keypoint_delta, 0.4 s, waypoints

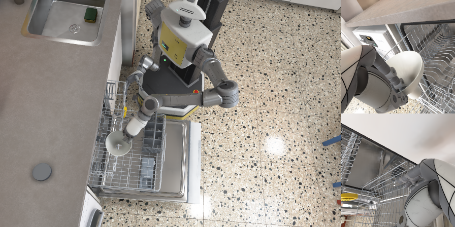R -24 1561 868, 14 10 -99, -91 40 -9, 104, tips 9 -10 133, 25 112 135, 6 113 135, -11 113 131. L -37 1267 453, -21 98 -5, 51 16 85, 1, tips 17 -38 134, 25 -54 136, 6 -58 135, -11 -65 131. Camera 1769, 13 90 41, 99 -14 0

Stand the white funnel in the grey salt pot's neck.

R500500500i500500500m500500500r500500500 L532518487528501473528502484t500486496i499502498m500501499r500503499
